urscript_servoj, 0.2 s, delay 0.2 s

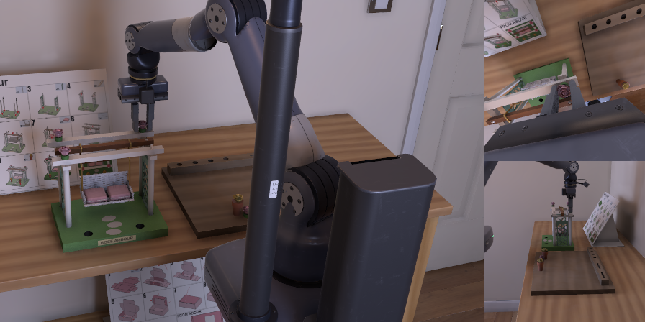R joints -21 47 63 0 70 20, 576 199 225, 0 0 -100, 1 -100 0, 23. Torso joints 568. Base. Camera -956 584 1021, 80 -34 -49, -35 -93 8
servoj([-0.3656, 0.8258, 1.0960, 0.0015, 1.2164, 0.3575])
rq_move(202)
set_torso([0.568])
set_base([0.000, 0.000, 0.0000])

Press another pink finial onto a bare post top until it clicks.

servoj([-0.3657, 0.8472, 1.1041, 0.0008, 1.1960, 0.3579])
rq_move(252)
set_torso([0.567])
set_base([0.000, 0.000, 0.0005])
